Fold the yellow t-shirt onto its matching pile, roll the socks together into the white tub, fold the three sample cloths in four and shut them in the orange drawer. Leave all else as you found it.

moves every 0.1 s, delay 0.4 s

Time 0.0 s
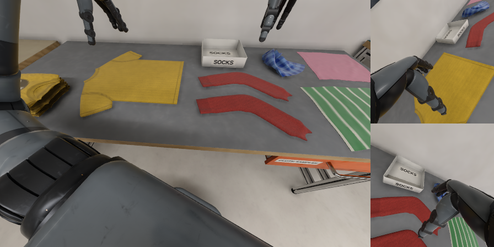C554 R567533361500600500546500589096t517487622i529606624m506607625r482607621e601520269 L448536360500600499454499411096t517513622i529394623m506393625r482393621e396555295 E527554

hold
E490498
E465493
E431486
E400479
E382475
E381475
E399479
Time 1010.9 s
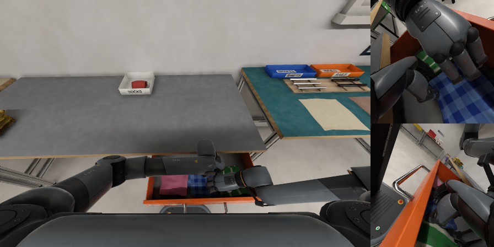C552 R544669278479598500402479500033t517522623i526571625m506571624r485571621e630559263 L543672301479598500402479500032t517478623i526429625m506429624r485429621e444608281 E500552

R502488500500500499500 L504483500501501497500
R503484500500499498500 L504477499500500496500
R503483500499499497500 L502476499500500496500
R504481501499500497500 L498473499500500496500
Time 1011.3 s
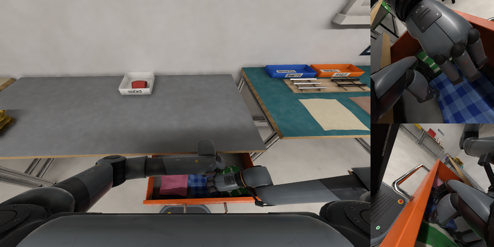C552 R544669278479598500402479500033t517522623i526571625m506571624r485571621e630559263 L544672301479598500402479500032t517478623i526429625m506429624r485429621e445608281 E500552

R504479500500500497500 L495470499500500495500
R505477499500500497500 L490468498500500495500
R506476499500500496500 L486468497500500496500
R506477500500500496500e498476495 L483473498500500496500
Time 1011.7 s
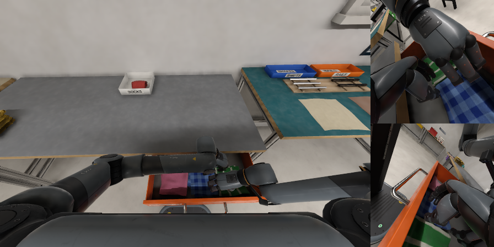C552 R545662278483598499402483500033t517522623i526571625m506571624r485571621e630552263 L545662301485599501401485500032t517478623i526429625m506429624r485429621e442607282 E500552

R506478501500500497500e501482487 L483477499499500497500
R508479499499500497500e503486480 L480479499499500497500
R511480497499500497500e503488475 L474478500500499497500
R515481497499500496500e503489470 L467478501500499497500
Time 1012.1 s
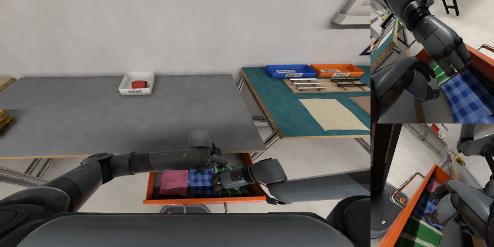C552 R548652278488599500401488500033t517522623i526571625m506571624r485571621e630541262 L541648300492600501400492500032t517478623i526429625m506429624r485429621e435605282 E500552

R518481499499499496500e503491464 L462479502500499498500
R522483499499499496500e501494460 L460482502500499498500
R525485499499500497500e499495459 L460486501499498499500
R527487499499500497500e498494462 L461489501
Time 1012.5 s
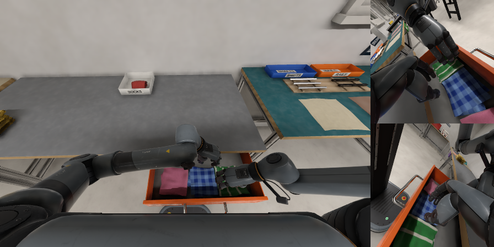C552 R552643278492600500400492500033t517522623i526571625m506571624r485571621e631534253 L531639300498600501400498499032t517478623i526429625m506429624r485429621e424603280 E500552

R528489498e495493469 L462492502500498500500
R525493499500500498500e495493477 L465495502
R520496500e496494486 L471497502
R518498500e497495492 L477497502500499501500e494509474
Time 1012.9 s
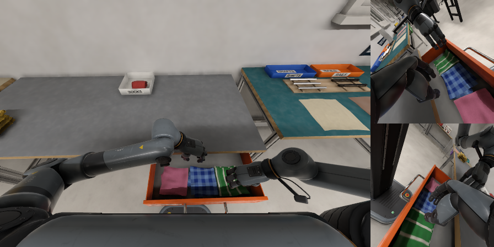C552 R562636277498600500400498500033t517522623i526571625m506571624r485571621e632531236 L514631301501600501400501497032t517478623i526429625m506429624r485429621e408597273 E500552

R519499499e497495493 L478496502500498501500e523554448
R521499499e496495492 L472497502499497500500e553578429
R522499498e496494494 L466498501499497501500e572570431
R522499498e497494495 L465499501499497502500e574548449
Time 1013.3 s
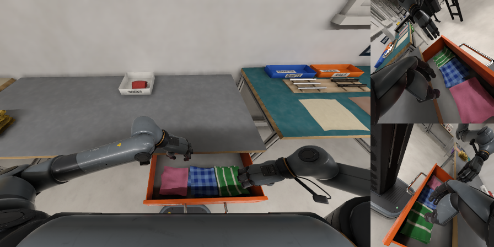C552 R572633277500600500400500500033t517522623i526571625m506571624r485571621e630528225 L500629302501600501400501495032t517478623i526429625m506429624r485429621e396588265 E500552

R521499499e497496495 L467500502499497502500e562528468
R520500500e498499494 L470500502499497501500e545515481
R518500500 L473500501e529508490
R516499499 L477500501500498501500e515504495
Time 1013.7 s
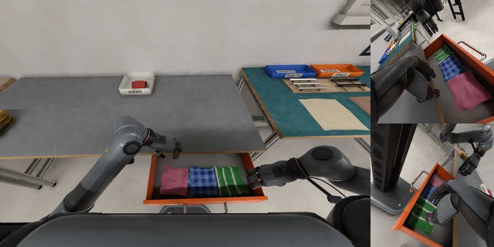C552 R581632277500600500400500500033t517522623i526571625m506571624r485571621e628526222 L488627302502600501400502491032t517478623i526429625m506429624r485429621e414614240 E500552

R513499499 L482500501500498501500e504501498
R507500500
L498500501
hold
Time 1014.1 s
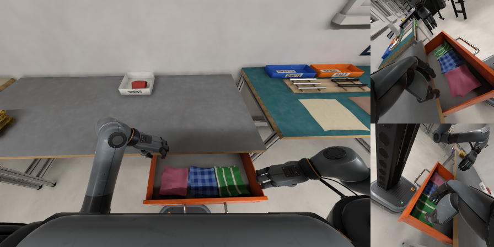C552 R589632276500600500400500500033t517522623i526571625m506571624r485571621e627525219 L475627303502600501401502488032t517478623i526429625m506429624r485429621e434622229 E500552

L500500500
R499500497501500500500t500504500i500495500m500496500r500495500
R498502490503500500500t500505500m500495500e495493493
R496504484506500500500i499494500m500495500r501494500e492489489
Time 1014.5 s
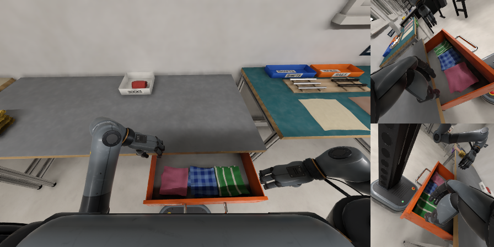C552 R592632276500600500400500500033t517522623i526571625m506571624r485571621e627525218 L472627303501600501401501486032t517478623i526429625m506429624r485429621e435622228 E500552

R495506479508500500500t500504500i499494500m500495500r501494500e490488485
R494508477510500500500t500503500i499494500m500495500r501494500e488489484
R493510477511500500500t500503500i499494500m500495500r501494500e488490484
R492511477511500500500t500504500i500495500m500495500r500495500e489493485
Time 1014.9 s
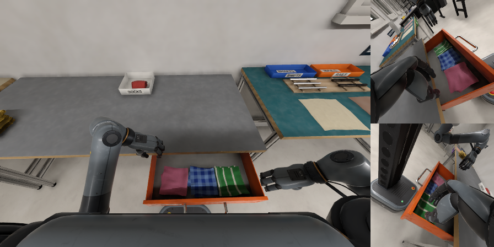C552 R591633273500600503400500500025t517526623i525567625m506567624r486567621e626523217 L472627303501600501401501486032t517478623i526429625m506429624r485429621e435622228 E500552

R491513476512500500500t500504500m500495500e490496486
R491515477512500500500t500504500e493499489
R492515481511500500500t500504500e500498502
R492514484511499500500t500501500i500498500e507495517
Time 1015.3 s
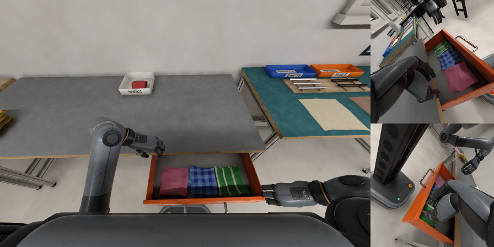C552 R589636264500598518400500500015t517529623i525560625m506561625r486559621e621519210 L472627303501600501401501486032t517478623i526429625m506429624r485429621e435622228 E500552

R493516486510499499500t501506498i500496498m500498499e513498528
R493519488510499499500t500501500i500499499m500499500e517507531
R493522490510499500500t500501500i500502500m500501500e520516533
R493523493510500500500m500501500e520524534
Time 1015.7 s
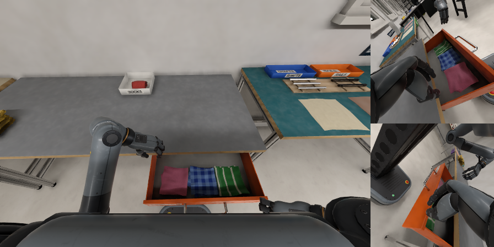C552 R585643256499594535400499500007t517534623i524557625m506557625r487557621e619518207 L472627303501600501401501486032t517478623i526429625m506429624r485429621e435622229 E500552

R493524496510501499500e520530535
R494524498509500498500
R495524499507500498500
R496522499506500498500e508535528
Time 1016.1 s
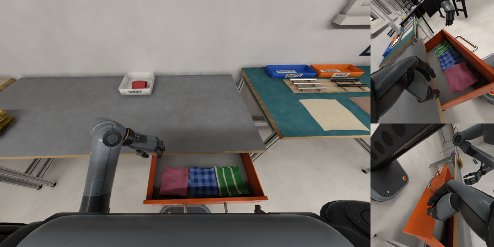C552 R581651252498588548400498499004t517536623i524556624m506557624r487557621e626521220 L472627303501600501401501486032t517478623i526429625m506429624r485429621e435622228 E500552

R497517500505500499500e505526517
R498509499
hold
hold
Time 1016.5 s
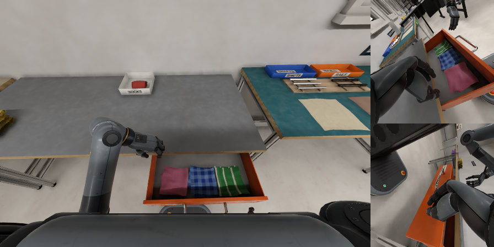C552 R579661251499581559400499500005t517536623i524557624m506557624r487557621e633535236 L472627303501600501401501486032t517478623i526429625m506429624r485429621e435622228 E500552

hold
hold
R500501502501500500500
R500502504503500500500
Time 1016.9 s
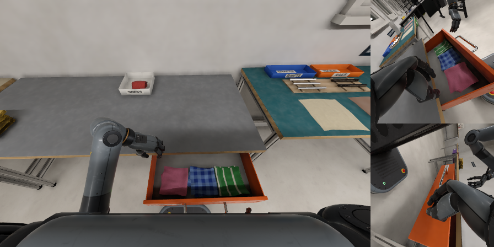C552 R578665251500579562400500500005t517536623i524557624m506557624r487557621e635543241 L472627303501600501401501486032t517478623i526429625m506429624r485429621e435622228 E500552

R500502505504500500500
R500502506504500500500e501504499
R500502507504500500500e501504497
R500502506504500500500
R499503507505500500500
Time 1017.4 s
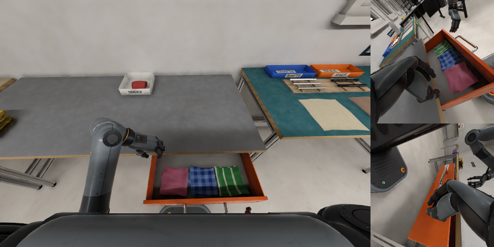C552 R578665252500578563400500500005t517536623i524557624m506557624r487557621e635544242 L472627303501600501401501486032t517478623i526429625m506429624r485429621e435622228 E500552

R500503508505500500500
R500503509505500500500e501506499
R500502509505500500500
R500503511506500500500r500501500
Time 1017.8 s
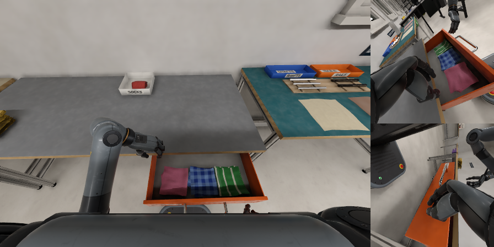C552 R578666255500574568400500500005t517536623i524557624m506557624r487557621e635546242 L472627303501600501401501486032t517478623i526429625m506429624r485429621e435622228 E500552

R500503512507500500500
R500503513507500500500
R500503513506500500500r500502501
R500503513506500500500
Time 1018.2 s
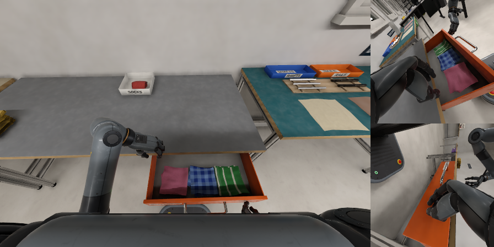C552 R578667258500568573400500500005t517536623i524557624m506557624r487557621e635550242 L472628303501600501401501486032t517478623i526429625m506429624r485429621e435622228 E500552

R500503514507500500500
R500503515507500500500
R500503515507500500500
R500503515506501500500r500503501
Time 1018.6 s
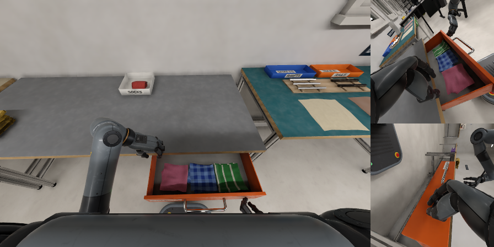C552 R578668263499561579400500499005t517536623i524557624m506557624r487556620e635554243 L472628303501600501401501486032t517478623i526429625m506429624r485429621e435622228 E500552

R500503516506501500500
R500503517506500499500
R500503518506500499500
R500503519506500500500r500503502
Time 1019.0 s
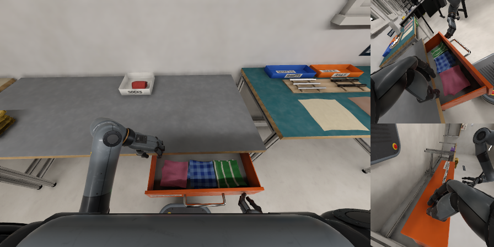C552 R578669268499552585400500499005t517536623i524557624m506557624r487556620e634559245 L472628303501600501401501486032t517478623i526429625m506429624r485429621e435622228 E500552

R500503519505500500500
R499503520505500500500
R499503521505500500500
R499502521505500500500
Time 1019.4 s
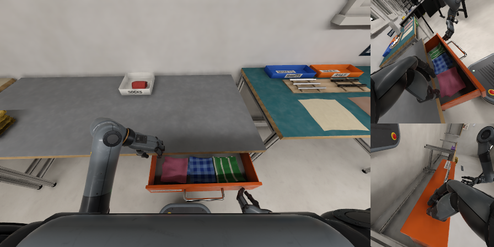C552 R578670275500544590400500500005t517536623i524557624m506557624r487557620e634563246 L472628303501600501401501486032t517478623i526429625m506429624r485429621e435622228 E500552

R500502520504500500500
R499502520503500500500
R499501520503500500500
R500501519
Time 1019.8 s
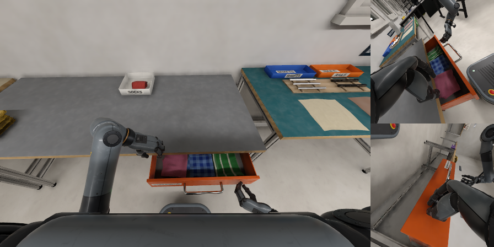C552 R577671282500537593400500500005t517536623i524557624m506557624r487557621e633567248 L472628303501600501401501486032t517478623i526429625m506429624r485429621e435622228 E500552

R500501518502500500500r500504502
R500501518
R499501518501500500500
R499501517501500500500r500503501
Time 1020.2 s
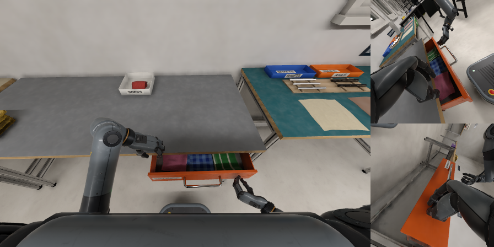C552 R577671290499531595400500500005t517536623i524557624m506557624r487557621e632569250 L472628303501600501401501486032t517478623i526429625m506429624r485429621e435622228 E500552

R499501517
R500501517501500499500
R500501516
R500501514500500500500
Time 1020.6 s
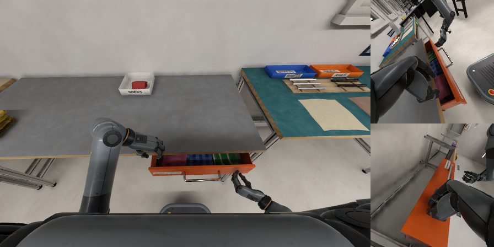C552 R577672296499528596400500499005t517536623i524557624m506557624r486558621e631570252 L472628303501600501401501486032t517478623i526429625m506429624r485429621e435622228 E500552

R500501513e498501508
R500500513500501500500
R500500513
R500500512500500500500
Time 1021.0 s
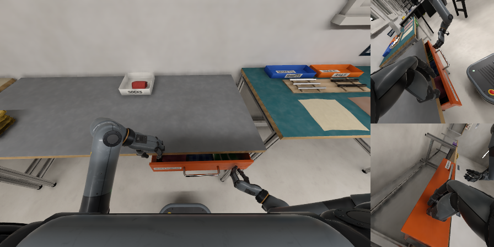C552 R577672302499526596400500499005t517536623i524557624m506557624r486558621e630571253 L472628303501600501401501486032t517478623i526429625m506429624r485429621e435622228 E500552

R500500510
R500500507
hold
Rr500501500
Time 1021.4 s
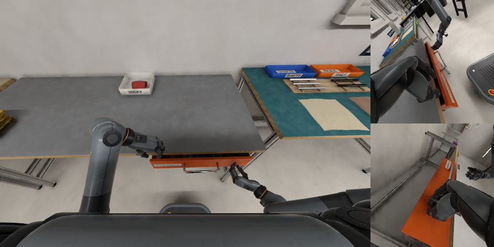C552 R577672306500526597400500500005t517536623i524557624m506557624r486558621e630571255 L472627303501600501401501486032t517478623i526429625m506429624r485429621e435622228 E500552

hold
R500500503
R500500504
R500500506
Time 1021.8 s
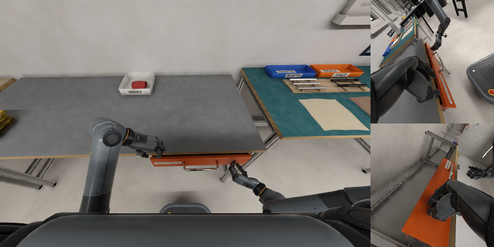C552 R577672309500526597400500500005t517536623i524557624m506557624r486558621e630572256 L472627303501600501401501486032t517478623i526429625m506429624r485429621e435622228 E500552

R500500507r500501501
R500500507
R500500507
R500500507r500501501
R500500507
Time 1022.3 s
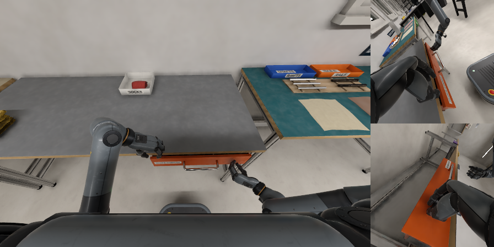C552 R577672310499526597400500500005t517536623i524557624m506557624r486558621e629572256 L472627303501600501401501486032t517478623i526429625m506429624r485429621e435622228 E500552

R500500507r500501501
R501500507
R501500506
R500500506
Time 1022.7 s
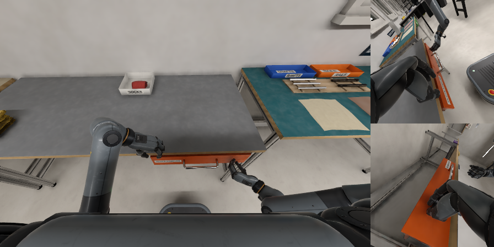C552 R576672312499526597400500500005t517536623i524557624m506557624r486557621e629572257 L472627303501600501401501486032t517478623i526429625m506429624r485429621e435622228 E500552

R500500507
R500500507
R501500507
R500500507
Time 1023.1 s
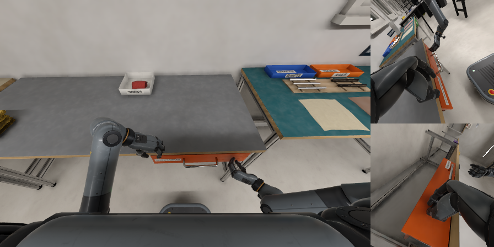C552 R576672313500526597400500500005t517536623i524557624m506557624r486558621e629572257 L472627303501600501401501486032t517478623i526429625m506429624r485429621e435622228 E500552

R500500506
R500500504r500499500
R501500504
R501500506
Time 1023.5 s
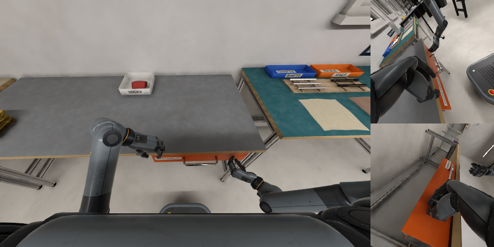C552 R577672316500526597400500500005t517536623i524557624m506557624r486558621e629572258 L472627303501600501401501486032t517478623i526429625m506429624r485429621e435622228 E500552

R501500508
R501500500
Rr500501500
hold
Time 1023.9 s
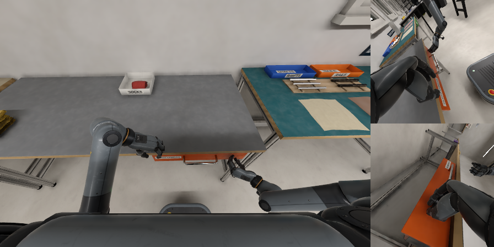C552 R576672317499526597400500499005t517536623i524557624m506557624r487557621e629572259 L472627303501600501401501486032t517478623i526429625m506429624r485429621e435622228 E500552

hold
hold
hold
R501499490499500500500 L499500500
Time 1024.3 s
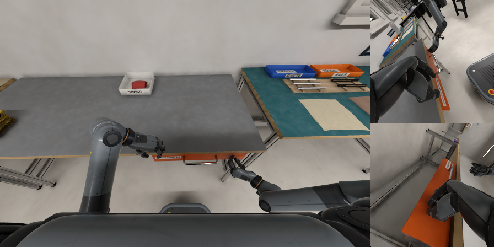C552 R576672317499526597400500499005t517536623i524557624m506557624r487557621e629572258 L472627303501600501401501486032t517478623i526429625m506429624r485429621e435622228 E500552

R501497479498500500500 L498499500
R501497473497500500500
R500497474 L498498499499500501500
R500497475498500500500 Le504501502
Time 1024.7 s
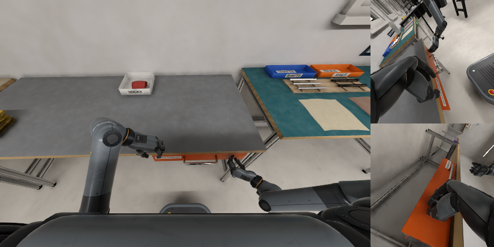C552 R576672316500526597400500500005t517536623i524557624m506557624r486557621e629572258 L472627303501600501401501486032t517478623i526429625m506429624r485429621e435622228 E500552

R500498477498500500500 L498499501
R501499485
hold
hold
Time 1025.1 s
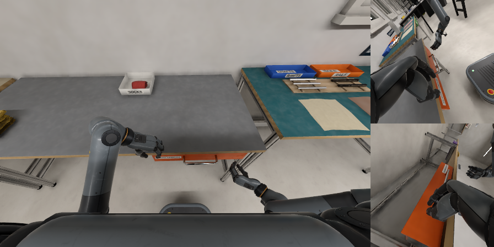C552 R577671306500529596400500500005t517536623i524557624m506557624r486557621e631569254 L471627303500600500401500486032t517478623i526429625m506429624r485429621e435622229 E500552

R500500500 L500500500
hold
Re502500492
Re503502482
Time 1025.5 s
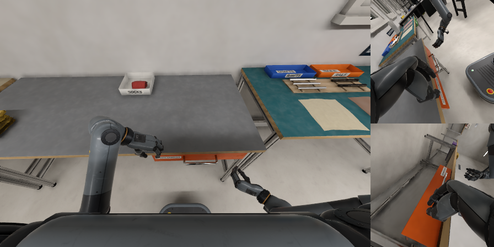C552 R577670300500531595400500500005t517536623i524557624m506557624r486557621e632568252 L470627303500600500401500486032t517478623i526429625m506429624r485429621e436622229 E500552

R500500500499500500500e503503476
Re502504475
Re501504476
Re500505476 L500500500500499500500
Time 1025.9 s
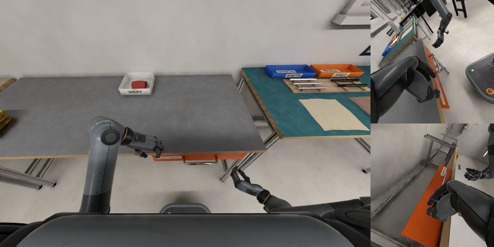C552 R577670300500531595400500500005t517536623i524557624m506557624r486558621e632568250 L470626303500600500401500486032t517478623i526429625m506429624r485429621e436622229 E500552

Re499506476
R499500499e498507475
Re497507475
Re496508474
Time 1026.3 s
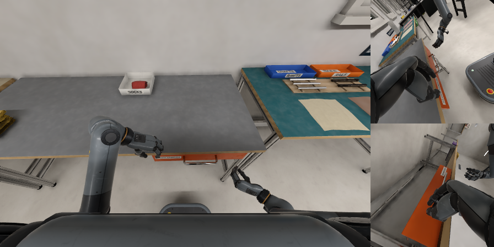C552 R577670300500531595400500500005t517536623i524557624m506557624r486558621e633570240 L470627303500600500401500486032t517478623i526429625m506429624r485429621e436622229 E500552

Re494509473
Re493509473
Re491510473
Re489511473
